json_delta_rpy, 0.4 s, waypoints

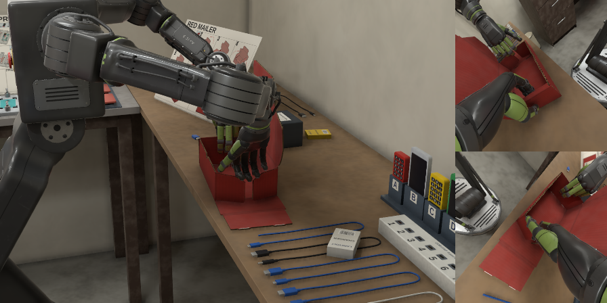R 407 -139 866, 4 -33 -94, 1 94 -33, 0, tips 64 96 79, 23 80 105, 5 84 111, -13 77 105, -32 68 91. L 425 143 850, 0 -1 -100, 8 100 -1, 14, tips 16 -31 123, 23 -59 123, 7 -60 122, -10 -43 57, -22 -42 52. Base. Camera -49 -1480 1471, 27 90 -35, 96 -29 -1

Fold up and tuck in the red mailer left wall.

{"right": {"position": {"x": -1.8, "y": -0.2, "z": -9.7}, "rotation": {"roll": -1.9, "pitch": 1.0, "yaw": 0.1}, "thumb": {"thumb_x": -0.2, "thumb_y": 0.1, "thumb_z": -0.2}, "index": {"index_x": 2.6, "index_y": 7.4, "index_z": 2.4}, "middle": {"middle_x": -0.8, "middle_y": -0.1, "middle_z": 0.3}, "ring": {"ring_x": -3.0, "ring_y": 9.5, "ring_z": 4.0}, "little": {"little_x": 0.1, "little_y": 0.8, "little_z": 0.5}}, "left": {"position": {"x": -2.1, "y": 1.6, "z": 2.4}, "rotation": {"roll": -13.0, "pitch": 0.9, "yaw": 0.9}, "grip": 0.00, "thumb": {"thumb_x": 4.9, "thumb_y": -39.1, "thumb_z": -18.5}, "index": {"index_x": -3.0, "index_y": 14.5, "index_z": -5.6}, "middle": {"middle_x": -1.2, "middle_y": 14.6, "middle_z": -5.9}, "ring": {"ring_x": 0.1, "ring_y": 2.3, "ring_z": 4.1}, "little": {"little_x": 0.4, "little_y": 2.3, "little_z": 4.0}}, "base": {"forward": 0.1, "left": 0.2, "turn_left": 0.0}}
